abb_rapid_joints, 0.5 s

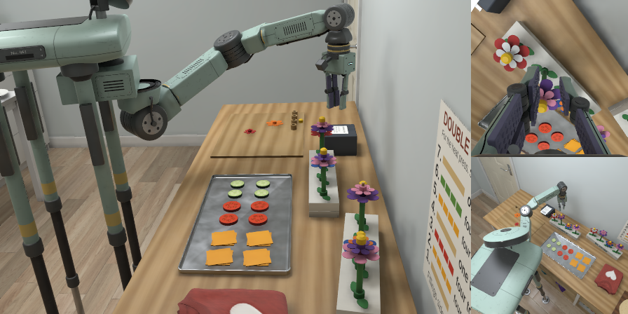R joints -31 115 84 69 68 104 108, 803 -69 1043, 0 0 -100, 51 -86 0, 24. Torso joints 615. Base. Camera 355 -1379 1479, 9 91 -40, 99 -13 -7
MoveAbsJ [-31.1,114.9,83.9,68.7,68.2,103.9,107.5], vmax, fine, tool0;
g_MoveTo 23.8;
Set_torso [615.3];
Set_base [0.0,0.0,0.0];

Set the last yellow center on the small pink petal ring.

MoveAbsJ [-31.0,114.9,84.0,68.7,68.2,103.9,107.5], vmax, fine, tool0;
Set_base [2.8,8.9,1.9];
